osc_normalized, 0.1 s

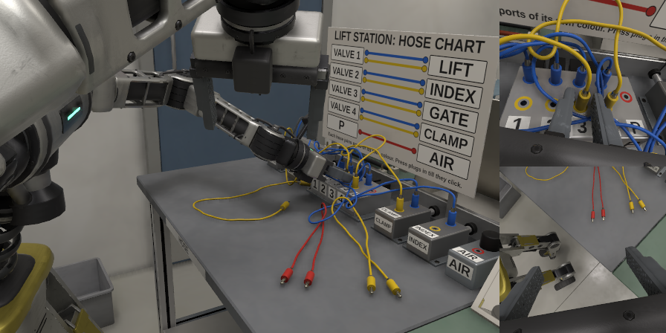R 358 -206 317, 10 51 -85, 96 -28 -5, 100. L 623 264 69, 88 16 -44, 18 -98 0, 21. Base. Camera 287 -673 431, 12 94 -33, 99 -12 0

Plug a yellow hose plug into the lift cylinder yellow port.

[0.000, 0.000, 0.000, 0.000, 0.000, 0.000, -0.82, -0.019, -0.004, 0.009, 0.000, 0.000, 0.000, 0.51, 0.000, 0.000, 0.000]
